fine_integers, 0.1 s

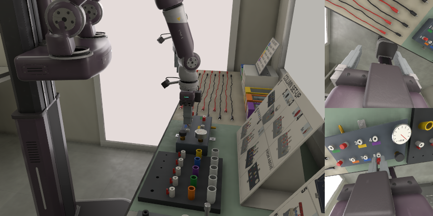R 440 -136 872, 1 0 -100, -28 -96 0, 11. L 444 220 984, 0 0 -100, 0 -100 0, 94. Base. Camera 294 -1039 1297, 5 92 -38, 100 -6 -1
43956,-13551,87213,31063,-4512,161,1126,44380,21955,98359,31412,0,-31,9400,0,0,0

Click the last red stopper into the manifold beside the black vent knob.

43913,-13490,86630,31062,-4506,154,26,44388,21950,98361,31407,0,-52,9400,6,0,0
